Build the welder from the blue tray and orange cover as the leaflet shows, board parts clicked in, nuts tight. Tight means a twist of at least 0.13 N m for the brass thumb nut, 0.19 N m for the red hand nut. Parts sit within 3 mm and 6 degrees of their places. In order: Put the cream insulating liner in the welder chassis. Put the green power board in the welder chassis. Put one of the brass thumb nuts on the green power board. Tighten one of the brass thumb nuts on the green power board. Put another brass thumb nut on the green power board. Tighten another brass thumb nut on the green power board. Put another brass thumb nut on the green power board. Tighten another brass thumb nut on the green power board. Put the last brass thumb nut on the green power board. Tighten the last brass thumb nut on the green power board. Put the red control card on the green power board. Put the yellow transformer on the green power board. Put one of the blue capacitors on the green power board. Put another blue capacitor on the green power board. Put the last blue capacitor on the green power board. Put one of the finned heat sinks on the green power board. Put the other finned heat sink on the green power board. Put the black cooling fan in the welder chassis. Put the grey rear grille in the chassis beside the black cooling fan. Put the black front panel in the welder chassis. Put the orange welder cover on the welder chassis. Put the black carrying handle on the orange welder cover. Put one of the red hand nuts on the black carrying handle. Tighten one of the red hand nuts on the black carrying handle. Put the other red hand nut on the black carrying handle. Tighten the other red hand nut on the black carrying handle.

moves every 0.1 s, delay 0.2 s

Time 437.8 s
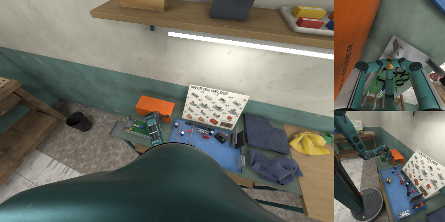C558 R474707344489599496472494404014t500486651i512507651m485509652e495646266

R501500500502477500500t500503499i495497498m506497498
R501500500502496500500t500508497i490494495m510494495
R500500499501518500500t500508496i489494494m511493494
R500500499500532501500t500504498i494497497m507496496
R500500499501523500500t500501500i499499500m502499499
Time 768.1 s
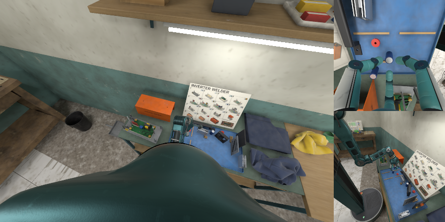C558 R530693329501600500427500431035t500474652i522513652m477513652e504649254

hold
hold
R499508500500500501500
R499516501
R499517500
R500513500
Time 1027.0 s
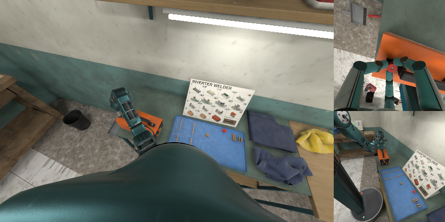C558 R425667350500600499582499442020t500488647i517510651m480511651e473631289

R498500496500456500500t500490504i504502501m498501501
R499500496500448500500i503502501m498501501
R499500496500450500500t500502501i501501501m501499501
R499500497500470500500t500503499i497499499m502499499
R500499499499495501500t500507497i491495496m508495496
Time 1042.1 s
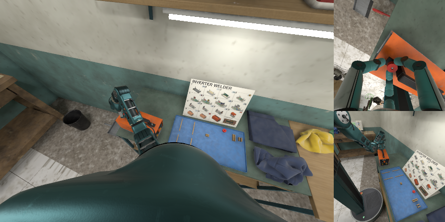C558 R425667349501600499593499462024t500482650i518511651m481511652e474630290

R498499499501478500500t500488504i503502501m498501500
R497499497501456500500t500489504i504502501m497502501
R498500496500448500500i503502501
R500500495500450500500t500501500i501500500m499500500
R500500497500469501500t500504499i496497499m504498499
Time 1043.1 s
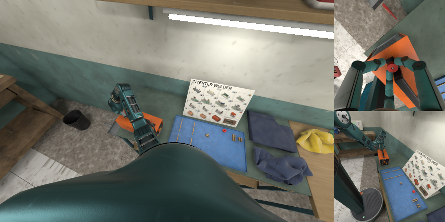C558 R424667348500600500600500501026t500481651i519511652m480511652e474628293

R500499503501530500500t500504498i491495495m510494495
R499499501501506500500t500494502i499499499m503498498
R498499499501478500500t500488504i503502501m498501500
R497499497500456500500i504502501
R498500496500447500500t500494502m497502501
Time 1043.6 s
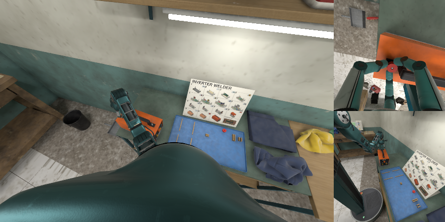C558 R425667350500600499581499441022t500486649i518511651m481511652e473632288

R500500495500449500500t500501501m499501501
R500500497500469501500t500503499i496498499m503498499
R500500499499495501500t500508497i490494496m510494496
R501500502499523500500t500501500i497498500m503498500
R501499504500543500500t500503499i496498498m505497498
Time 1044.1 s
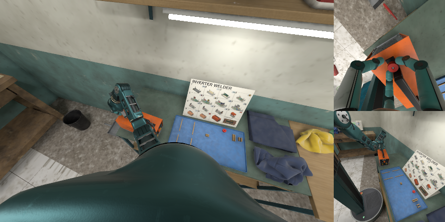C558 R424667347500600501599500515031t500478652i521512652m478512653e473627295

R501499504500552500500t500506498i491495496m511494495
R501500504500550500500t500509496i488493494m514492493
R500500503501530500500t500503498i492495496m510494495
R499499501501505500500t500494502i499499499m503498498
R498499499500478500500t500488504i503502501m498501500
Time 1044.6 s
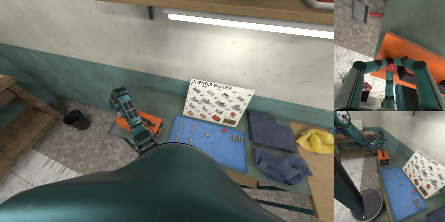C558 R425667349500600499584499446021t500486649i518510651m481511652e473631289

R498500497500456500500t500489504i503502501m497502501
R499500496500447500500t500494502i503502501
R500500495500450500500
R499499496500469501500i501500500
R500499499500489501500
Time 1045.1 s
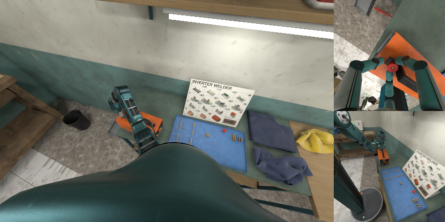C558 R425667348501600500599499489033t500475652i521512652m478513652e474629292

R500500500
hold
R500500500t500503500i498499500m503498500
Rt500502499i498499499m503498499
R501500501500505500500t500506497i492496497m509495496
R501500502500525500500t500502500i497498500m502499500
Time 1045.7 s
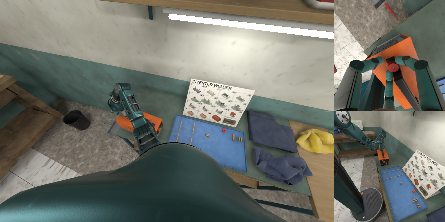C558 R424667347500600500599500517033t500476653i522513652m478513653e473626295

R501500504500544499500t500503500i495497499m506497498
R501500504500552500500t500507498i490494496m512493495
R501500504500549501500t500509496i488493493m515491492
R500499503501530500500t500504498i492495496m511494495
R498499502501506500500t500494502i499499499m503498498
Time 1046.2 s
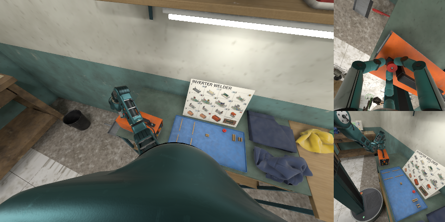C558 R425667349501600499593499462025t500482651i518511652m481511652e474631290

R497499500501478500500t500488504i503502501m498501500
R497499497500456500500i503502501m497502500
R499500496500447499500i503502501
R500500496500449500500t500502500i501500500m499501500
R499500497500469501500t500504499i495497499m505497499
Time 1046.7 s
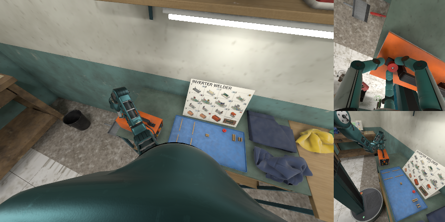C558 R424667349500600500595500468031t500477652i521512652m479512652e474630290

R500499499499494501500t500508497i489494496m511494496
R501500502499522500500t500501500i497498500m503499500
R501500504500544500500t500502499i495497498m504498498
R501499504500553500500t500505498i490494495m510494495
R501499504500550500500t500508496i487493493m513492493
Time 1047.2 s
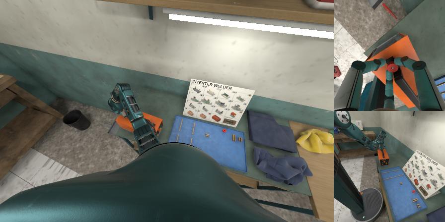C558 R424667348500600500600500501025t500482651i519511652m481511652e474628293

R501499503501530500500t500504498i491495495m510494495
R499499501501505500500t500494502i499499499m503498499
R498499498501477500500t500488505i503502501m498501501
R498499497500456500500i504502501
R499500496500448500500t500494502m497502501
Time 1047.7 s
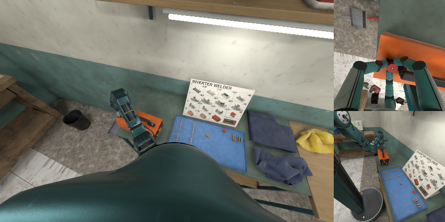C558 R425667350500600499581500441022t500485649i518511652m481511652e473632288

R500500495500450500500t500502500i501500500m502499500
R500500497500470500500t500504498i496497498m505497498
R500500499499495501500t500509497i489494496m511494496
R500500502499522500500t500512495i484491493m515491492
R501500504500543500500t500510496i485491493m516491492
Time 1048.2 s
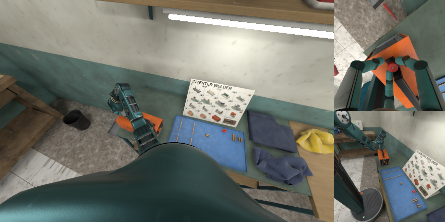C558 R424667347500600501599499515030t500478652i521512652m480512652e473627295

R501500504500552500500
R501499504500550500500t500501499m515491492
R501499503501530500500t500497501i491495496m511494495
R500499501501506500500t500491503i498499499m503498498
R499499498500478500500t500487505i503502501m498501500
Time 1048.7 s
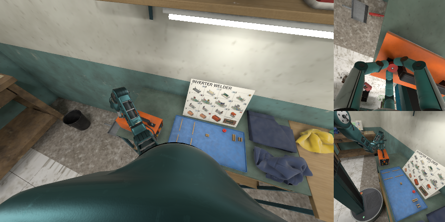C558 R425667349500600499584499446019t500489648i518510651m481511652e473631289

R498500496500456500500t500489504i504502501m497502501
R499500496500447500500
R500500495500450500500t500502500
R500500497500470501500t500504499i496498499m504498499
R500500499499494501500t500508497i490494496m510494495
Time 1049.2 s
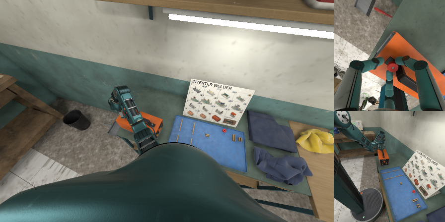C558 R424667348501600500599499489033t500475652i522512652m479512653e474629292

R500500502499522500500t500501500i497498500m503498499
R501500504500544499500t500502499i496497498m505497498
R501499504500552500500t500505498i490494495m511494495
R501499504500550501500t500508496i488493493m514492493
R500499503501530501500t500504498i492495496m510494495
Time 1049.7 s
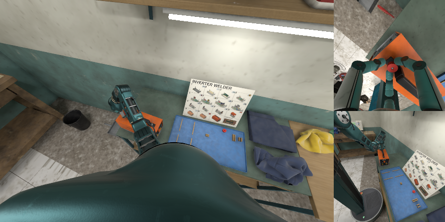C558 R425667348501600500598499482026t500481651i519511652m480512652e474629292

R498499502501506500500t500494502i499499499m503498498
R497499499501478499500t500488504i503502501m498501500
R497499497501456499500i504502502m497502501
R498500496500447500500
R499500496499450501500t500498501
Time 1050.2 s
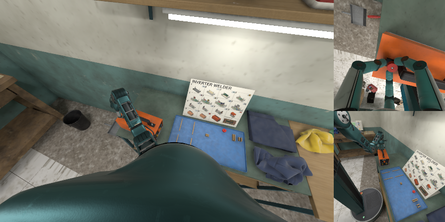C558 R425667349500600499583499445024t500483650i519511651m481511652e473631289

R500499497500469501500
R501499499500489501500
R501500499499498500500i500500499
hold
hold
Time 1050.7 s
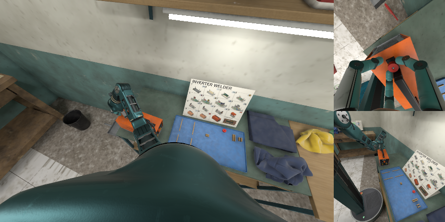C558 R424667347500600500598500517034t500475653i522513653m478513653e473627295

hold
R499499502500514500500
R500499503500526500500
R505499501500526500500
R510500499500520500500
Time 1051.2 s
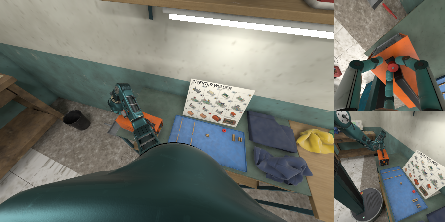C558 R424666348500600500600500503034t500475653i522513652m478513653e473627294

R508500500501511500500
hold
hold
hold
hold
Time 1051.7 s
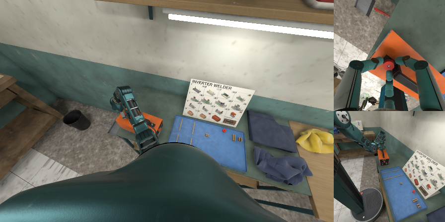C558 R427666348500600500598500479034t500475653i522513652m478513653e475631291

hold
R500500500
R499500500t500503500i498499500m503498500
Rt500505500i496498500m505497500
Rt500505500
Rt500505500i496498501m505497500
Ri496498501m501500500
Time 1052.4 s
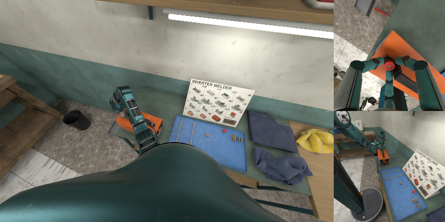C558 R427666348500600500598500479032t500476653i521512652m479512653e475631290

Rt500501500i499500500m502499499
Rt500510495i488493493m514492492
Rt500517491i480489487m523487486
R500500500500502500500m521488487
R500499500500509500500i482490489m521488488
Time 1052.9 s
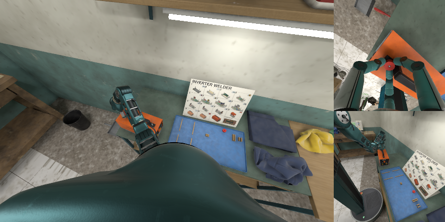C558 R427666348500600500598500479022t500481653i517510652m483510653e475631291

R500499500500517500500t500516491i481489488m522487486
R500499500500521500500t500517491i480488488m523486486
R500499500500520500500i480488487
R500499500500512500500t500518491i479488487m524486485
hold
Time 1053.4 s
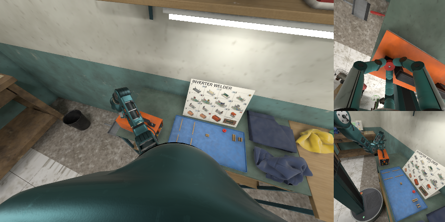C558 R427667348500600500591500458020t500483651i516509651m484509652e475632288

R500499500500501500500t500519490i477487485m526485483
Rt500521488i474485482m528483480
Rt500523486i472484479m531482477
Rt500524485i470483478m532481476
hold
R501498499t500522487i472485480m530482478
Rt500517491i478488486m525485484
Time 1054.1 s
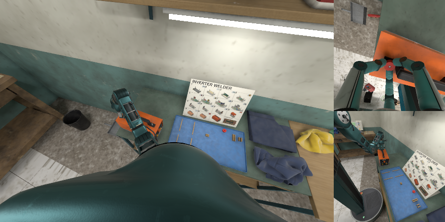C558 R427667348500600499586500448019t500483651i516509651m484509652e475633287

Rt500518491i477487486
Ri477487485m525485483
Ri477487485
Rt500521488i475486483m528484481
Rt500511495i486492493m515491492
Rt500499500i499500500m501500500
Ri501500500m499500500
Rt500499500i501501500m499501500
R500499500t500499499i501501499m499501499
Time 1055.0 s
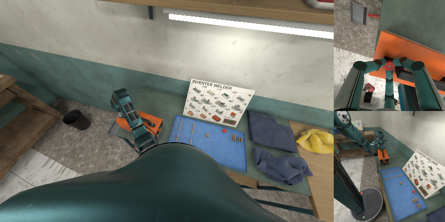C558 R427667348500600499586500448020t500482652i516509652m484509652e475633287

Rt500498499i502501499m498501499
Rt500497499i502501499m498501499
Rt500498500i502501500
hold
hold
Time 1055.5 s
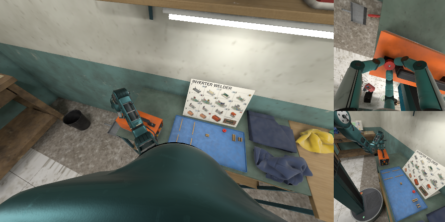C558 R427666348500600500586500448027t500479651i519511651m481511652e475632287

hold
hold
hold
R500501500
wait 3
R501500499500482500500t500499501m499500501
R500500499500466500500t500498501i501501501
R500500501500475500500
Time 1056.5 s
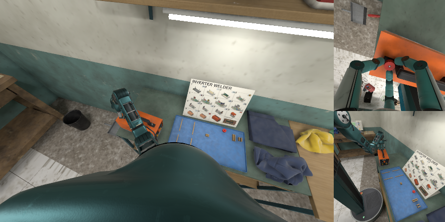C558 R427666348500600500586500448029t500478651i520512651m480512651e475632287

hold
hold
R500499500
hold
hold
